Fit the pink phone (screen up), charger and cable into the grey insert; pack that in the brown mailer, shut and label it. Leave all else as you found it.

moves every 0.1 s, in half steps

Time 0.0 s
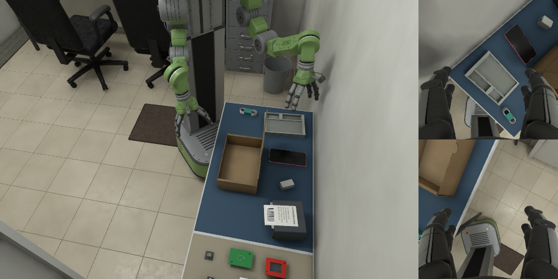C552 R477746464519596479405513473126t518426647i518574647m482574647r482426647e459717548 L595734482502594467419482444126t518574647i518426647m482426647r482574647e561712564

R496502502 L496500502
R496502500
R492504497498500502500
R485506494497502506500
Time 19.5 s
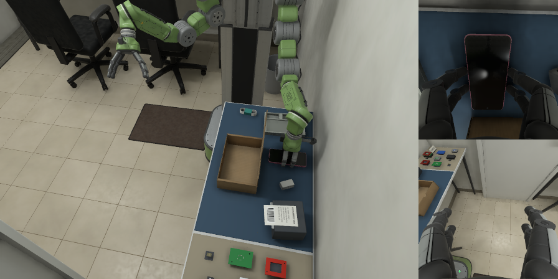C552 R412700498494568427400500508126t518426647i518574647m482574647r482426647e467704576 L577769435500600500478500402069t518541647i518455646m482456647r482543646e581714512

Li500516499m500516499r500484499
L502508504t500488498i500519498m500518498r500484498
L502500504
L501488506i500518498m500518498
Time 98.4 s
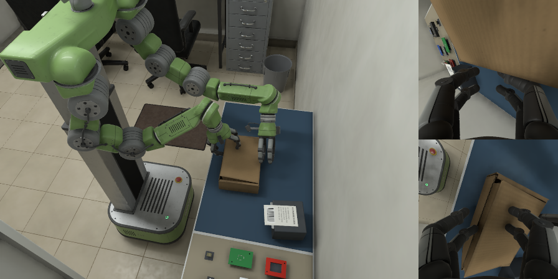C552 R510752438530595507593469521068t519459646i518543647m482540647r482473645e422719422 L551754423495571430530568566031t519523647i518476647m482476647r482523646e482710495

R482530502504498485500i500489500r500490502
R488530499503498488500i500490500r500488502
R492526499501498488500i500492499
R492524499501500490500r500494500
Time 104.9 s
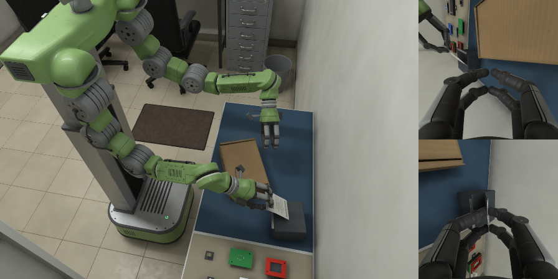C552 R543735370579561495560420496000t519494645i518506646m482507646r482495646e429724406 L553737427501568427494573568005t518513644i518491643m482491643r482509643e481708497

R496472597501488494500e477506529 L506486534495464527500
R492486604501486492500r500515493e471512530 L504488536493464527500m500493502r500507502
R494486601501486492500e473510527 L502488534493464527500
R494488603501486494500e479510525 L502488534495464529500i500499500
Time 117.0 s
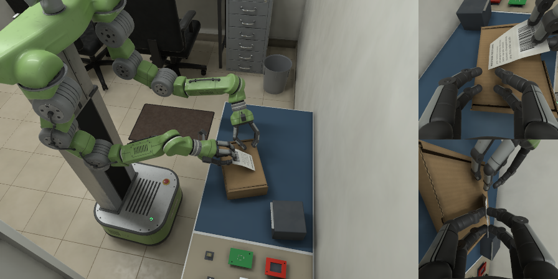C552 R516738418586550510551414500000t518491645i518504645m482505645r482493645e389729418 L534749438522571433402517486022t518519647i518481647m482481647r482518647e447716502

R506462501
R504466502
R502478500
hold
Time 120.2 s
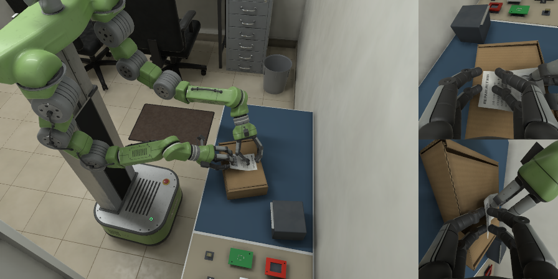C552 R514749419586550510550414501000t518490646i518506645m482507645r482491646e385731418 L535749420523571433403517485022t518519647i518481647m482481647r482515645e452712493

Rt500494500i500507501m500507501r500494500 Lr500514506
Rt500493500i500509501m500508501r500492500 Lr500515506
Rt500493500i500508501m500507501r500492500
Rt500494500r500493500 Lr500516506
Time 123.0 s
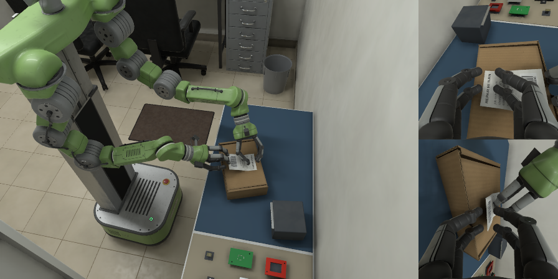C552 R508748419586550510550414501018t518483647i518517647m482517647r482483646e379731419 L536749420523570433403517485022t518519647i518481647m482481647r482518647e452712493

R498504498
R500502498 Lr500520505
Lr500521505
hold
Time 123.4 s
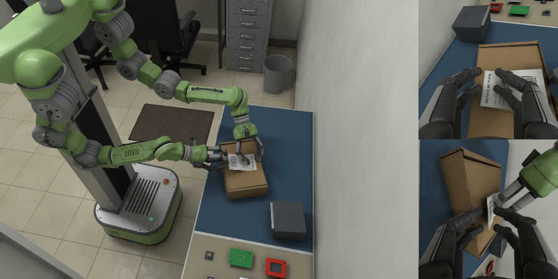C552 R507748419586550510550414501018t518483647i518517647m482517647r482483646e378731419 L536749420523570433403517485022t518519647i518481647m482481647r482518647e452712493

Lr500521504
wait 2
R504504498 Lr500521505
R505506495
hold
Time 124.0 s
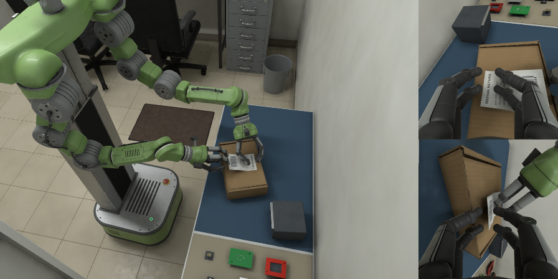C552 R507748418586550510550414501018t518483647i518517647m482517647r482483646e378731419 L536749420523570433403517485022t518519647i518481647m482481647r482519646e452712493

hold
Lr500521505
hold
R502500498t500498500i500502500m500503500r500498500 L496534498502500502500t500503500i500497500m500497500r500524505
R493490489t500492500i500508500m500508500r500492500 L496520498504500502500t500508500i500492500m500492500r500531504
R485476476t500487500i500513500m500513500r500487500 L496504498508500503500t500509500i500491500m500491500r500535503
R492458453502500504500t500483500i500517500m500517500r500483500 L494494499513500505500r500536502
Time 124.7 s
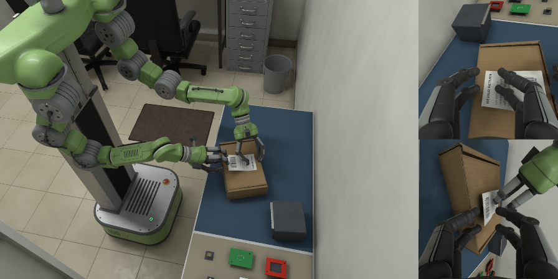C552 R506746416586550510551414501031t518476647i518523647m482523647r482477646e377731419 L536748420522572435402517486034t518526647i518475647m482475647r482526648e453711493

R502448431507500507500t500486500i500515500m500515500r500485500 L490490501517500506500r500531500
R509452410514498514500 L486494504527500507500
R512466400519496522500 L486498504535500508500r500508499
R514472396521496524500 L489500505538500512500r500485499
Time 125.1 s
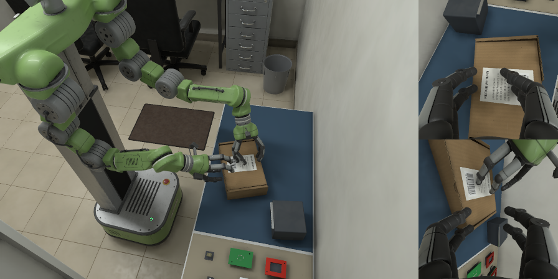C552 R507737398580557516559419494059t518462647i518537647m482537647r482463646e390727415 L534748420518584449402514489040t518528647i518472647m482472647r482555648e455706488

R514474396521496526500 L491504505540500511500r500476499
R514474398521496526500 L491504505540500511500r500478499
R511476406519496524500 L488504503540500511500r500487499
R508482429514498518500 L488504503540500511500
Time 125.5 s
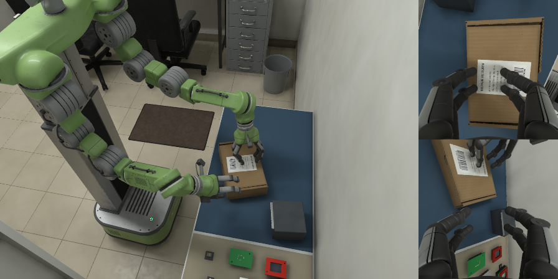C552 R510732377568567529572433484060t518462647i518538647m482538647r482462646e408718400 L532749422510596475401508492040t518528647i518472647m482472647r482531647e461695479

R504486451510500513500 L489504505538500512500e528448450
R501492476 L491504507531500508500e525456457
R499496494500500502500 L491508507523500507500e520464465
Re504498498 L495512507513500505500e513482478
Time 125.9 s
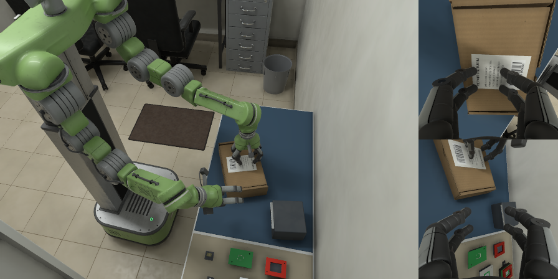C552 R511731369564569532576438482060t518462647i518538647m482538647r482462646e413713394 L530751423503600498400503493040t518528647i518472647m482472647r482529647e466686471

L497518504506500501500
R498498504 L496520502
L496522502r500499500
L496524502i500499500
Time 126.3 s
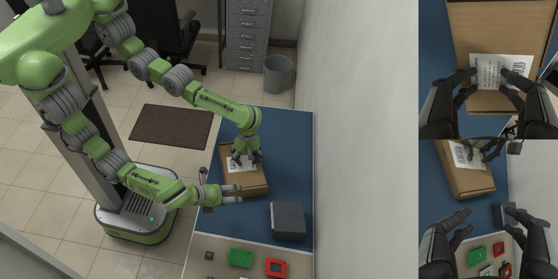C552 R510730370564569532576438482060t518462647i518538647m482538647r482462646e413713394 L530753423503600501400503493040t518528647i518472646m482472647r482529646e467686469

hold
Lr500499500
hold
Li500499501r500498501
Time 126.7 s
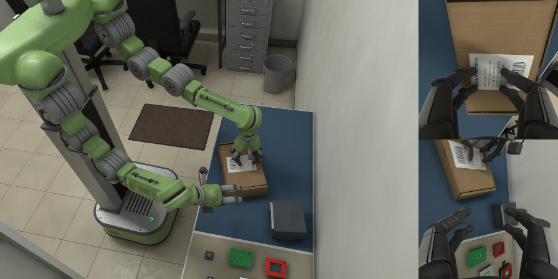C552 R510730370564569532576438482060t518462647i518538647m482538647r482462646e413713394 L530753423503600501400503493041t518529646i518472646m482472646r482530646e467685469

Lm500499501
R500500502
R498498504
hold
Lr500497500
R502502500
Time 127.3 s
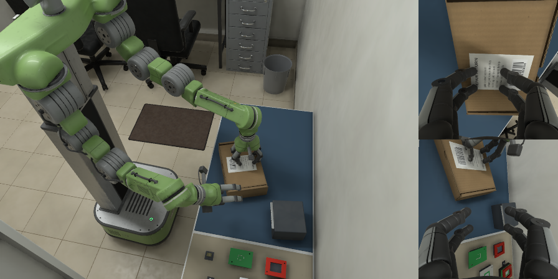C552 R510730371564569532576438482060t518462647i518538647m482538647r482462646e413713394 L530753423503600501400503493041t518529647i518472646m482472646r482529646e467685469

Lr500497501
L496514500i500498502
L496498498
L499492490
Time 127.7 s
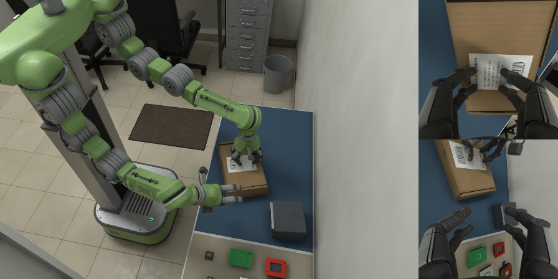C552 R510731370564570532576438482060t518462647i518538647m482538647r482462646e413713394 L530752423503600501400503493041t518529647i518471647m482471647r482528647e467685469

L499496476r500499500
L499506474m500501500r500501500
L497520488i500500499
L494526501
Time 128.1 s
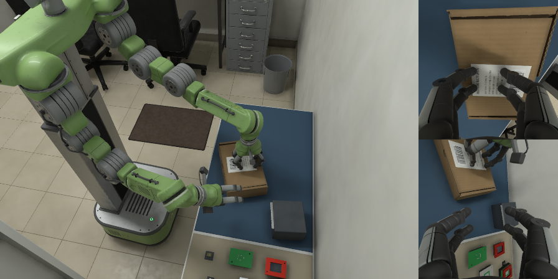C552 R510730370564569532576438482060t518462647i518538647m482538647r482462646e413713394 L531752418503600501400504493041t518529647i518471647m482471647r482527647e469682466

Lr500501500
L495516505500500502500r500502500
L492500503i500501500m500501500r500503500
L482492502
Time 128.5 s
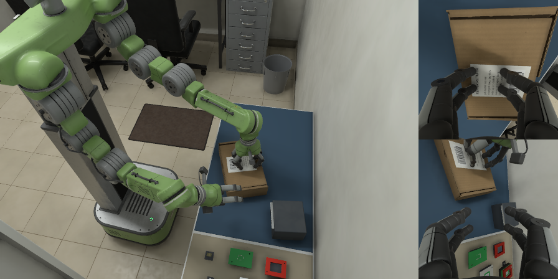C552 R511731370564570532576438482060t518462647i518538647m482538647r482462646e413713394 L531753418503600501400503493042t518528647i518470647m482470647r482528646e468682466

L468496502m500502499
L468506504m500501500r500500501
L480520504r500499500
L493522505
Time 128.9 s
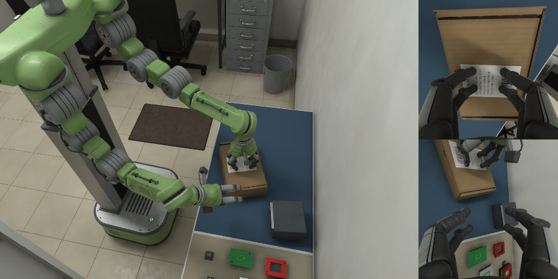C552 R510730370564569532576438482060t518462647i518538647m482538647r482462646e413713394 L526753418504600501400504493041t518528647i518470647m482472647r482528646e464686467

L497524504
L497514506i500502500r500501501
L497498506t500502500
L496492517
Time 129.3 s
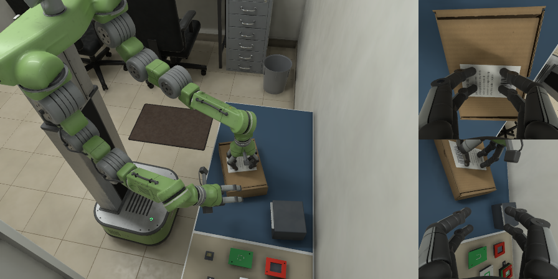C552 R511731370564570532576438482060t518462647i518538647m482538647r482462646e413713394 L526753418503600501400503493041t518528647i518471646m482471647r482528646e464685467

L494494533t500501500i500502500
L494504533i500501500
L494518521t500499500i500499500
L497522508i500499500
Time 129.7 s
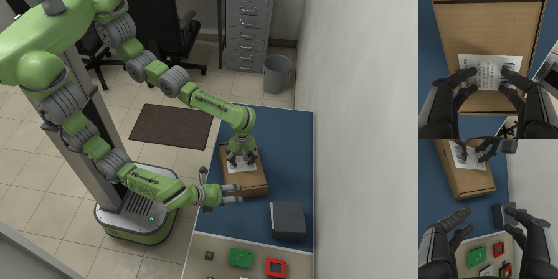C552 R510730370564569532576438482060t518462647i518538647m482538647r482462646e413713394 L525753423503600500400504493041t518529646i518472646m482472647r482528646e463688470

L498524504
L498514504
Re502498500 L497498504e498506502
L486492504
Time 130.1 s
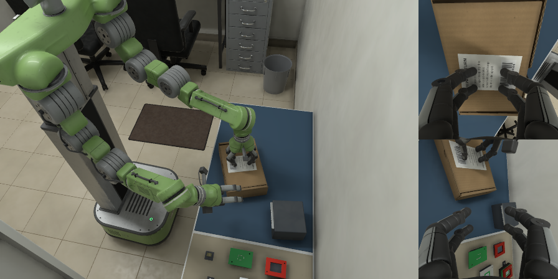C552 R511731370564570532576438482060t518462647i518538647m482538647r482462646e413713394 L525753423503600501400503493041t518528646i518472646m482472647r482528647e463688470

L470494502
L468504500
L480520502
L494522503
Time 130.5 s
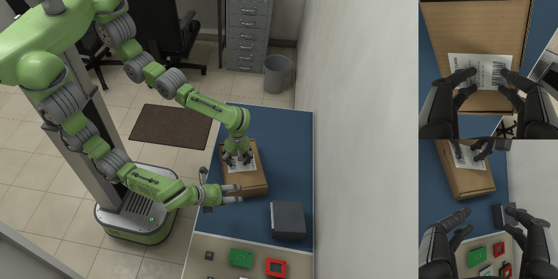C552 R510730370564569532576438482060t518462647i518538647m482538647r482462646e413713395 L521753423504600501400504493041t518528646i518471646m482471647r482527646e459691471

L496524502
L498514502m500501500
L498498500r500502501
L499492490t500501501r500503501
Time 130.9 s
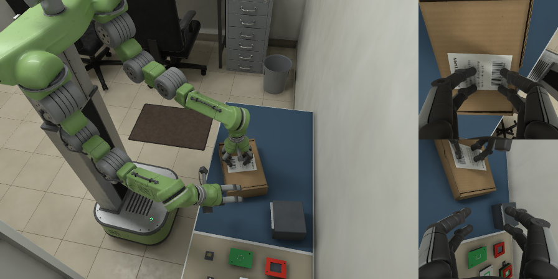C552 R511731370564570532576438482060t518462647i518538647m482538647r482462646e413713394 L521753422503600501400503493041t518528646i518471646m482471647r482527646e459690471

L499494476m500501500
L499504476r500501500
L497518488r500499500
L498524498
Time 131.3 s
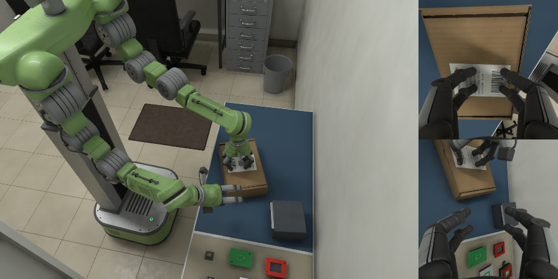C552 R510730370564569532576438482060t518462647i518538647m482538647r482462646e413713395 L521753418503600501400503493041t518528647i518471646m482472647r482529647e461688468

hold
hold
Lt501500499
Lt501500500i500501501
